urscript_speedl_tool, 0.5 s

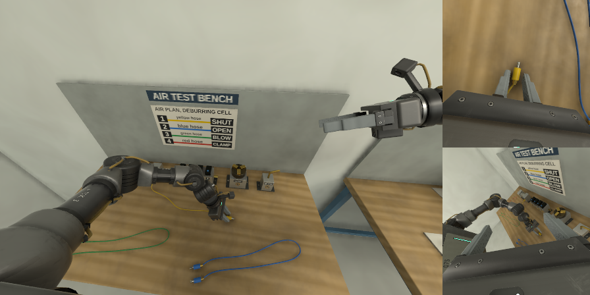R 247 190 296, -85 44 30, 49 41 77, 110. L 27 713 317, 45 89 -9, -18 -1 -98, 26. Base. Camera 736, 0 66 75, 100 0 0

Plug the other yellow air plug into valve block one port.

speedl(in_tool([0.000, 0.000, 0.000, 0.00, 0.00, 0.00]), a=5) # right
rq_move(0) # right
speedl(in_tool([0.000, 0.000, 0.008, -0.01, 0.01, 0.00]), a=5) # left
rq_move(255) # left
set_base([0.000, 0.000, 0.000])
